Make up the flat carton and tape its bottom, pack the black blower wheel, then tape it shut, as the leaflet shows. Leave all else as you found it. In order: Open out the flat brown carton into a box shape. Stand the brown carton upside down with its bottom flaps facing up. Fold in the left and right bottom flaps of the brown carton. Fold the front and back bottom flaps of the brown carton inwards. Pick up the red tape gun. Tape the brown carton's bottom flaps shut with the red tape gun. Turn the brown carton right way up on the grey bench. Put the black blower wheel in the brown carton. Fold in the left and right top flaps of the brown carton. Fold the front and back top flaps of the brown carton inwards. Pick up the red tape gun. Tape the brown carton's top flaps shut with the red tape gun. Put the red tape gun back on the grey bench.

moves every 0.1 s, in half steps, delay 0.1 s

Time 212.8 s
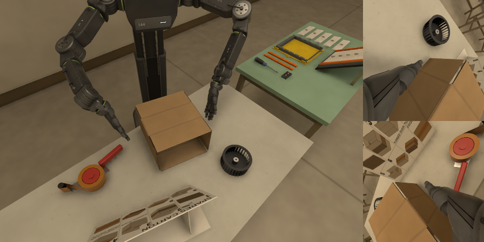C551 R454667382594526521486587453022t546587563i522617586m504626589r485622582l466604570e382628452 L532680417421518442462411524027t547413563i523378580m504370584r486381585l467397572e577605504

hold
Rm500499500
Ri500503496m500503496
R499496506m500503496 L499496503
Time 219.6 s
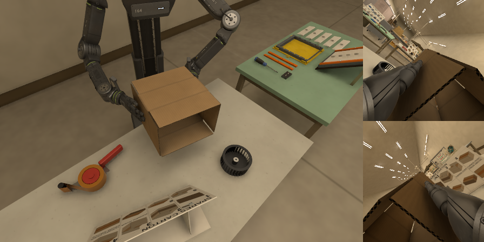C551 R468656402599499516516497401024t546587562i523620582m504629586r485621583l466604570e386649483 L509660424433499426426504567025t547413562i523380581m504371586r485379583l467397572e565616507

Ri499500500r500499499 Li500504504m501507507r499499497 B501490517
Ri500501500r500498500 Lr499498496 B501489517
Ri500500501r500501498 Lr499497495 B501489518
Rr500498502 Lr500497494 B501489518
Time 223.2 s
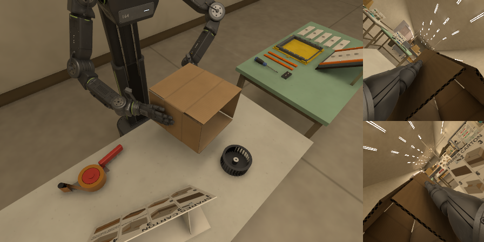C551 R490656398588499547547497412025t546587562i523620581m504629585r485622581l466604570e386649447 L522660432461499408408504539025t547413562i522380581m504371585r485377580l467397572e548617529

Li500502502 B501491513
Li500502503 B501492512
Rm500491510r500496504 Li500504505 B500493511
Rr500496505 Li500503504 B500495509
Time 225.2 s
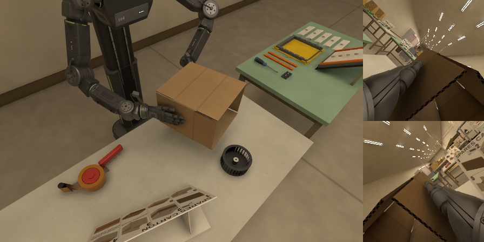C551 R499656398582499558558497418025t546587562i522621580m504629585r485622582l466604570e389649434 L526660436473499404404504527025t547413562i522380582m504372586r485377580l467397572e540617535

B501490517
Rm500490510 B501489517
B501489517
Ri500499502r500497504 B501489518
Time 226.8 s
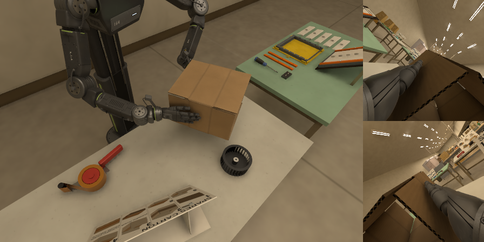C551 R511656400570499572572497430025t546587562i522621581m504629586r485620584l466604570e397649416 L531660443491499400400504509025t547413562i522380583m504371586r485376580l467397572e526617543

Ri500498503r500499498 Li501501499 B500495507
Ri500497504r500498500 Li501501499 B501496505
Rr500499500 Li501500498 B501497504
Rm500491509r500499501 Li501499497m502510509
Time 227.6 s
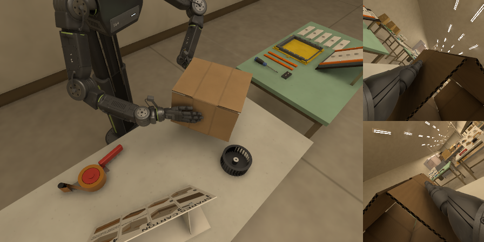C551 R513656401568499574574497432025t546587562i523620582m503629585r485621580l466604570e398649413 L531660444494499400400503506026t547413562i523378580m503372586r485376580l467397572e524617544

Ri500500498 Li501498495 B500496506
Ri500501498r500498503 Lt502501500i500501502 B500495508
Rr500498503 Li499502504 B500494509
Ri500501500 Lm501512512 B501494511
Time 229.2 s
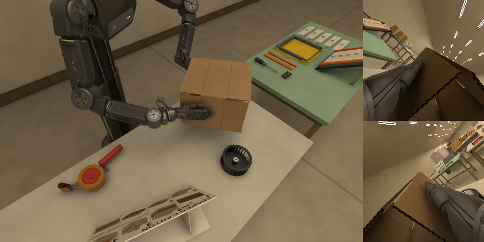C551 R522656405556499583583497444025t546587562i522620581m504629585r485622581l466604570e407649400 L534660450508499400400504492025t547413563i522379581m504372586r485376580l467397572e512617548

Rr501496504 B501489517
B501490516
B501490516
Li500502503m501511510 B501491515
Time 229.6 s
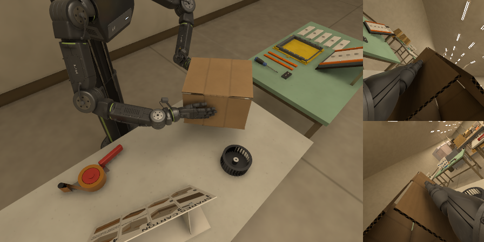C551 R525656406552499585585497448025t546587562i522620581m504629585r485622581l466604570e410649396 L535660452513499401401504487025t547413563i522379581m504372586r485376580l467397572e508617549

Rr501496505 B501491514
Li500503503 B501492513
Li500504504 B501492512
B500494510
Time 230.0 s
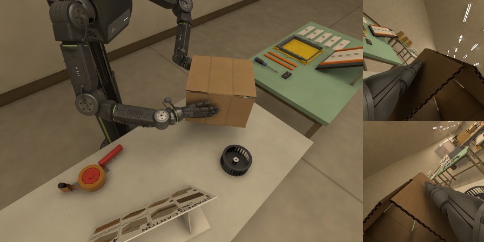C551 R528656408548499588588497452025t546587562i522620581m503629585r485622582l466604570e413649393 L535660454518499402402504482025t547413563i522379581m504372586r485376580l467397572e504617549

Rm501489510r501496504 Li500502503 B500494509
B500495508
B501496506
Rm500490510 Li500502502m501511511 B501498504
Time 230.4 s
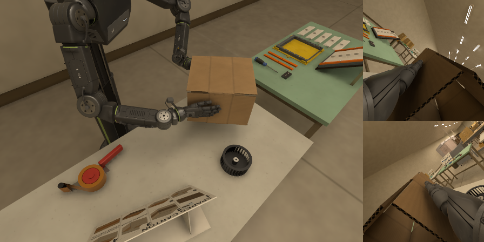C551 R529656409546499589589497454025t546587562i522620581m504628586r485621582l466604570e415649390 L535659455520499402402504480025t547413563i522379581m504371586r485376580l467397572e502617549

Rm500489510 Li500503503
Li500502502 B500499501
Ri500500501m500489511 B500499502
Lm501510510 B500498503
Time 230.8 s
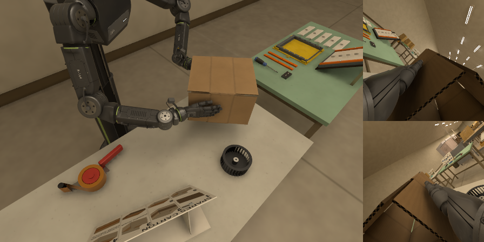C551 R530656409545499589589497455025t546587562i522621581m504629585r485621582l466604570e416649390 L536660455521499402402503479025t547413563i522380583m504372586r485376580l467397572e502617549

B500497505
Li501501500 B500496507
Ri500500499 Li501501500m502509509 B500495509
Li501501500 B501493510
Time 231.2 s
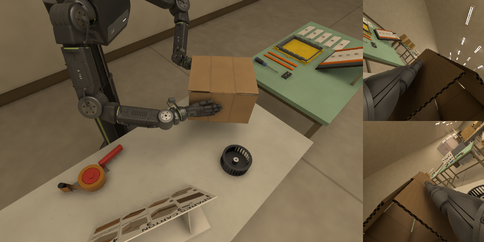C551 R530656410544499590590497456025t546587562i523621581m504629585r485621582l466604570e417649389 L536660456523499403403503477025t547413563i522380583m503372586r485376580l467397572e500617550

Ri500499500 Li500501499 B501492512
Li500500498m501509509 B501492513
Ri500500501 Li500499497 B501491514
Ri500500501 Li500499497m501509509 B501490515
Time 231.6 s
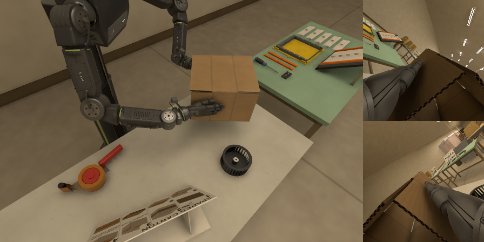C551 R532656411541499591591497459025t546587562i523620580m504629586r485621582l466604570e419649387 L536660458526499403403503474025t547413563i523380582m504371586r485376580l467397572e498617550

Rr500497503 Li500498496m501509508 B501490517
Li501498496m501509508 B501489518
Rr500498503 Li501498496m501510509 B501489518
Rr500498503 Li501498495m501511511 B501489517
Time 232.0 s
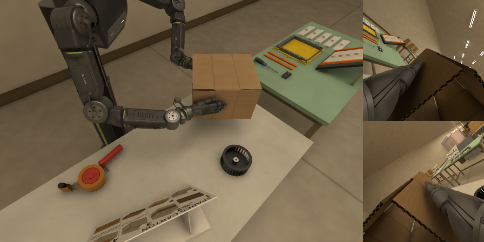C551 R535656413536499593593497464025t546587562i522621581m504629586r485621583l466604570e423649383 L536660460530499405405503470026t547413563i523378580m504370584r485376580l467397572e494617550

Li500498495m501511511 B501489517
Rm501490509r501497503 Li500498494 B501489517
Rr501498502 Li500498495 B501490517
Rr501497503 Li500500499m501512512r501501501 B501490516
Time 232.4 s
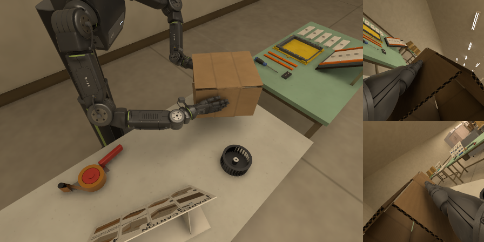C551 R537656415531499595595497469025t546587562i522621581m503628587r485621583l466604570e428649380 L537660462535499406406504465028t547413563i523376577m504369583r485376580l467397572e489617550

Rr500498502 Li500503505 B501490515
Li499505507 B501491514
Rr500499501 Li500503504m501513513r500501501 B501493513
Li500501501r500502502 B500494511
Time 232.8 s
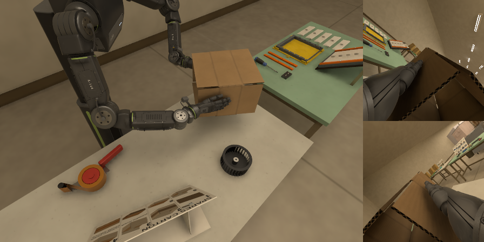C551 R539656417528499596596497472025t546587562i522621581m504628586r485621583l466604570e432649377 L537660463538499408408504462027t547413563i523377578m504370583r485377580l467397572e486616550

Rm500491509 Li500501502m501513513 B500494509
Lm501513513r500501501 B500495507
B501496506
Li500502503m501513513
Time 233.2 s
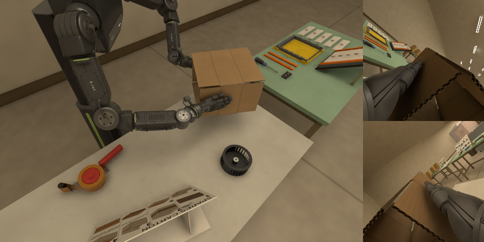C551 R541656419525499597597497475025t546587562i522621581m504629585r485622581l466604570e434649375 L537659465541499409409504459026t547413563i523378580m503371585r485378581l467397572e483616550

L498496494i500503503 B500499502
Li500502503m501513512
Rr501497503 Li500503503m501514512 B500498503
B500496506
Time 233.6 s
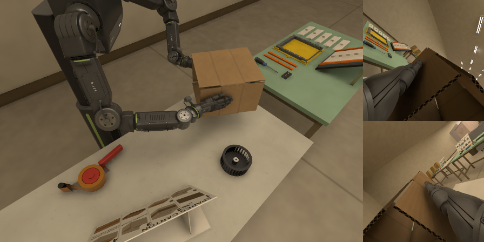C551 R541656419524499597597497476025t546587562i522621581m504629585r485622581l466604570e435649375 L537660465542499409409503458025t547413563i522379581m503371586r485378582l467397572e482616550

Lm502512511 B501495508
B501494510
B501493512
Rr500497504 B501491514
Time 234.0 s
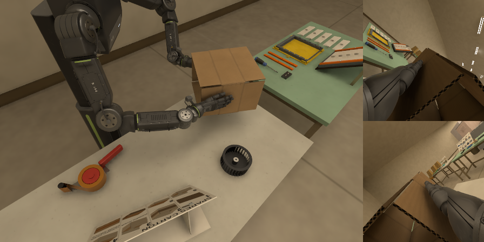C551 R542656420522499598597497478025t546587562i523621581m504629585r485622581l466604570e437649374 L537659467544499410410504456025t547413563i523380582m504372586r485378582l467397572e481616549

Rm500489510 Li500501502 B501490515
Lm502511510 B501490516
B501490517
Rm500489511r501497503 Li500503504 B501489517
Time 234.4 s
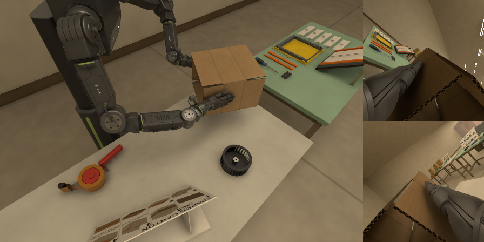C551 R544656422518499598598497482025t546587562i522621581m504629585r485622582l466604570e441649371 L537659468548499412412504452025t547413563i523379581m504371586r485378582l467397572e477616549

Li499504504 B501489517
B501490517
Lm501511510 B501490516
Rr501496504 Li500501500 B501490515
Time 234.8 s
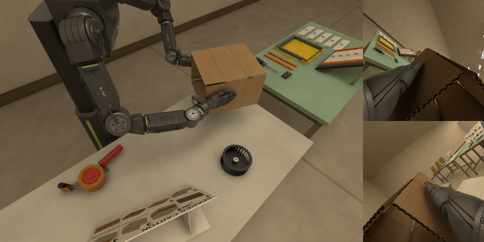C551 R546656425513499599599497487025t546587562i522621581m503629585r485622581l466604570e445649369 L537659471552499415415504448025t547413563i523380582m504372586r485378582l467397572e473616548

Lm501510510 B501491514
B501493512
Li500502502 B500494510
Rm501490510r501497504 B500495508
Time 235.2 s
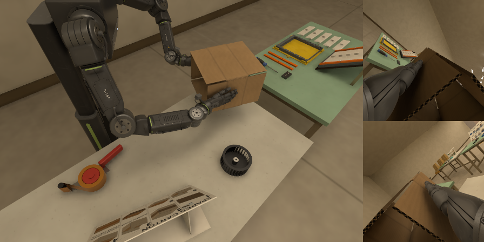C551 R548656427509499600600497491025t546587562i522621581m503628586r485621582l466604570e449649367 L536659472556499417417504444026t547413563i523379580m504371585r485378582l467397572e470616547

B500496506
Rr501497503 B500498504
Rm500490509
hold
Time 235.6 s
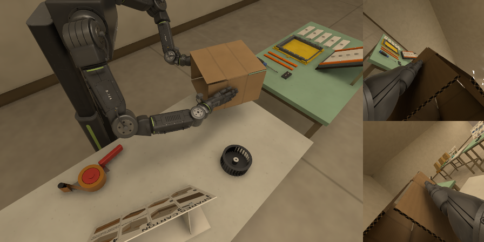C551 R548656428507499600600497493025t546587562i522621581m504629586r485622582l466604570e451649366 L536659473557499418418504443026t547413563i523379580m504371585r485378582l467397572e468616547

Rm500491509 Lm501511510
Rm500490509r500497504
hold
Rm500490509r500497504 Lm501511510
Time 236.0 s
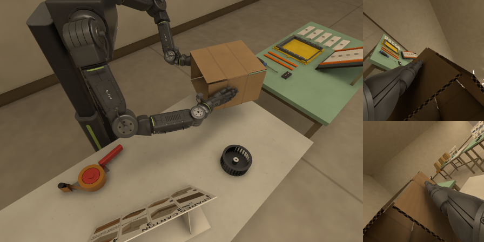C551 R548656428507499600600497493025t546587562i522621581m504629586r485622582l466604570e451649367 L536659473557499418418503443025t547413563i523379580m504371585r485378582l467397572e468616547

Lm501511511
Rm500490510
Rr501496504
Li500502503
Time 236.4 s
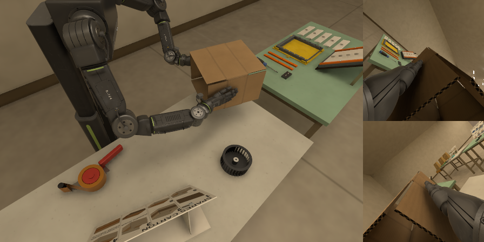C551 R548656428507499600600497493025t546587562i522621581m504628586r485622582l466604570e451649367 L536659473557499418418504443025t547413563i522379580m504371585r485378582l467397572e468616547

Rr501497503 Lm501512511
Rm501491509
hold
R497498499500500500500 L497498499500500500500
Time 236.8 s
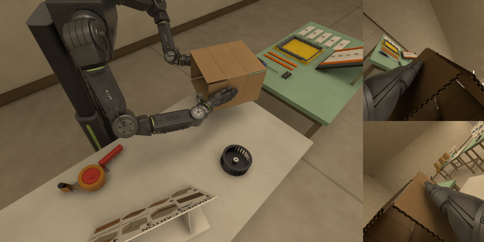C551 R548656428507499600600497493025t546587562i522621581m503629586r485622582l466604570e451649367 L536659473557499418418504443025t547413563i522379581m504371586r485378582l467397572e468616547

R496500498 L496500498
R489514488497496507500 L484512484497500507500
R477528477496490515500 L470528463495500513500i500500501
R469542465495486521500r500499501 L458542446492500520500i500499499m501508507
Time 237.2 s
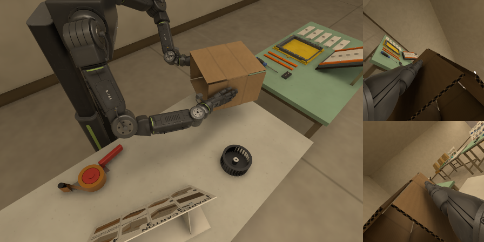C551 R548657427508500600600497492024t546587562i522621581m504627588r486620583l466604570e450649366 L536660473559500419419503441023t547413563i522381583m504374588r485378582l467397572e468617547

R465548459494486526500m500493507 L452548436492500524500m501507507
R463544457493486529500m500493506r500499500 L451542432490500528500i500498498m501508508
R464534454491484533500r500499501 L450532430489498530500i500499499
R464512454489484537500m500493507 L448510431484498537500i500499499m501508508
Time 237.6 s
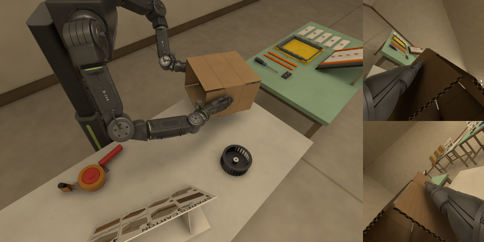C551 R544664421503504600599510496025t546587562i522621581m504628586r485621582l466604570e448646359 L529667466561504421421490439025t547413563i522380582m503372587r485378582l467397572e468623542

R466488453486484543500 L448486431482496544500i500500499
R467470455482484551500 L447466430479496551500i500500499e520490484
R470460453478484561500 L450456430476496557500
R476458458474484571500 L458452434471496568500i501500499m502509509
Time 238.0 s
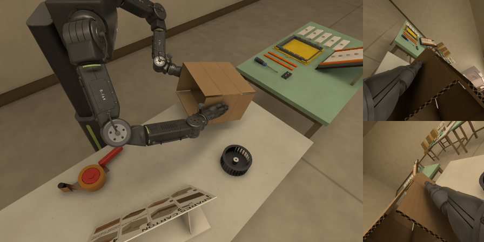C551 R539665413496511599595532501026t546587562i522621581m503630585r485623581l466604570e449635346 L521668456563511423429468437026t547413563i522379581m503371585r485378582l467397572e468625539

R486460461469484582500 L468452439464496578500i501500499
R498470472463488588500m501491509r501496504 L483460451458498584500i501501499
R510482483460490590500m501490510 L497472463456500588500i500500499
R524500496458492591500i500499501r501496505 L510488476454500589500i500501499
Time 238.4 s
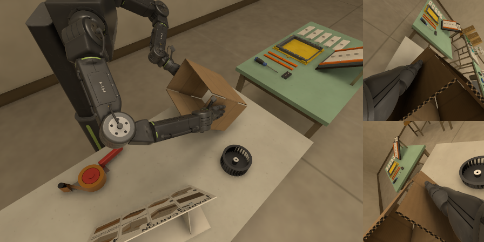C551 R536660406484520597578562500026t546587562i522621581m504630584r485623580l466604570e458617336 L516663448562522425449438440026t547413563i523379580m504370585r485378581l467397572e473621537

R531514506458492591500m500490510r500496505e625480584 L520500486453500588500i500500498
R531526513463494581500e623478595 L524514493457500575500i500500498m500510510e517446515
R527534515470494566500e610474597 L526522499464500561500i500499497e517452508
R516536513480496545500m500490510e581480580 L520528501474502540500i500499496e517460500
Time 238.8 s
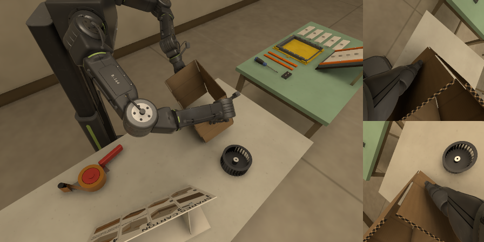C551 R541662404467531589535592481025t546587562i523620581m504629585r486622581l466604570e475612345 L518663444549533419494409460026t547413563i523378580m504370585r485378581l467397572e476613539

R508534509489498527500m499490510r500495505e555488559 L511528505481502522500i500498495m500511510e513472498
R507520488e533488538 L495518518i501498495e502480513
R513506469502500503500m499490510r499496504e524486525 L482504534493500500500i500501502r500501501
R512496468r499497503e516486516 L481496532m500511510
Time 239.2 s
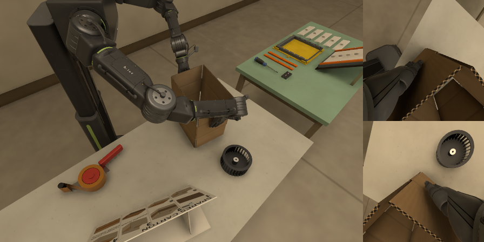C551 R544668404459532585517595472024t546587562i523620582m504628587r486620583l466604570e485609355 L520668445543533416512406469027t547413563i523377576m504371585r485378581l467397572e478607540

Rm500493506r499501499 L484496523498500497500m500506506
Rm500503497r500503497 Li500502503m500497498
Rm500507494r500504496 L496498505m500491492
R499498498m500508493
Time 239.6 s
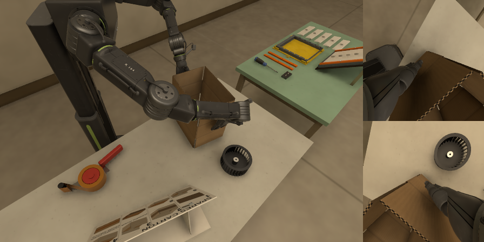C551 R545667400459531586517595474020t546587562i523620582m503619596r485618585l466604570e487607356 L517667449543531415511405471021t547413563i523378580m504381595r485379582l467397572e476606544

Rm500506494 Lm500494494
hold
Rm500502497
hold
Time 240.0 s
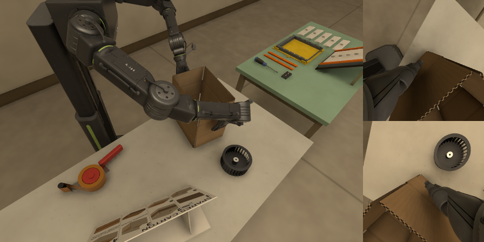C551 R546667400459531586517595474025t546587562i523620582m503628587r485622582l466604570e487607357 L518667449543531415511405471025t547413563i523379581m504371586r485379582l467397572e475606544

R495498503 L498500504
hold
L498500504
hold
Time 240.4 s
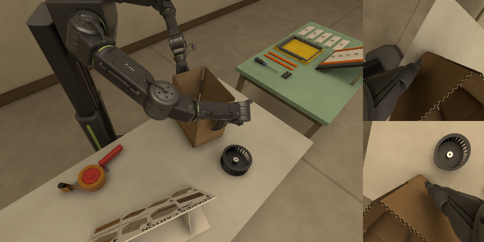C551 R546667400459531586517595474025t546587562i523620582m503629585r485622582l466604570e487607356 L518667450543531415511405471025t547413563i523379581m504371586r485379582l467397572e475606544

hold
R500464486507504488500e488480472 L483474531508518502500e511430517
R502432472514510478500e467464440 L468446560516534506500e516354523
R503408462517518472500 L457416575518530512500
R498406462519522470500 L452396569514512517500e494316526
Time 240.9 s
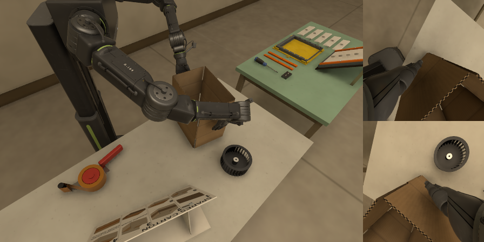C551 R546665399461530587519595475025t546587562i523620582m503629585r485622582l466604570e485605352 L517666452539532414510405469025t547413563i523379581m504371586r485379582l467397572e476598546

R494414470516526474500 L451382548509486520500e480346521
R493422478515526480500 L456374525502466518500e476372514
R488430489516528484500 L466376496496454505500
R484436499517528489500 L479386473489452488500
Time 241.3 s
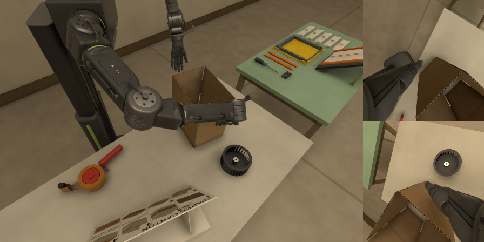C551 R546649393478527594532593481025t546587562i523620582m503629585r485622582l466604570e475599340 L509647462534542416518409462025t547413563i523379581m504371586r485379582l467397572e474573551

R483446507517522493500 L501426458485476464500
R483456511518514498500 L516468453483504444500
R485468513517504500500 L530508458484534431500
R489478512517500503500 L531530467487548431500
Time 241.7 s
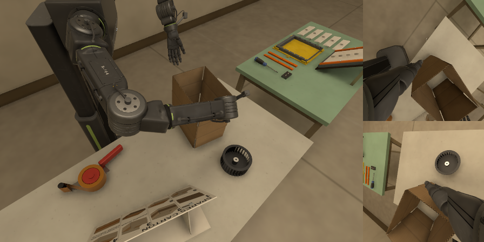C551 R545640393492519598534593485025t546587562i523620582m503629585r485622582l466604570e467596334 L508634457553531421511405470025t547413563i523379581m504371586r485379582l467397572e474569550

R492486510 L521530481492540450500
hold
hold
L496502501499504496500
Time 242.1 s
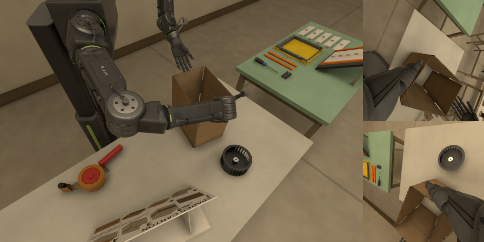C551 R544637395492512599533594492025t546587562i523620582m503629585r485622582l466604570e466596333 L513637452541512410476406477025t547413563i523379581m504371586r485379582l467397572e474580551

R496498501
hold
hold
hold
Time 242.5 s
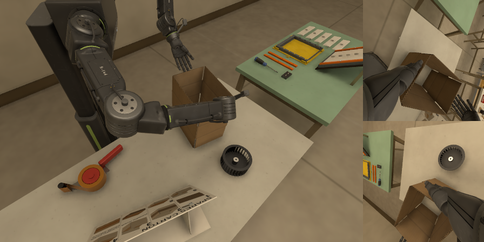C551 R543637394492511599533594492025t546587562i523620582m503629585r485622582l466604570e466596333 L512637452539511409474406477025t547413563i523379581m504371586r485379582l467397572e474581552

hold
R497498502
hold
R498498504
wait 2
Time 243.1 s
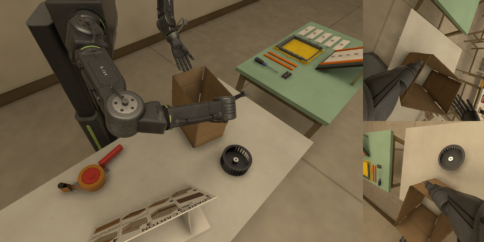C551 R544637395492511599533594492025t546587562i523620582m503629585r485622582l466604570e466596333 L512637452539511409474406477025t547413563i523379581m504371586r485379582l467397572e474581552

hold
hold
R487500523500498500500 L507498478500498500500
R476500546 L516500455
R466506567 L525506437
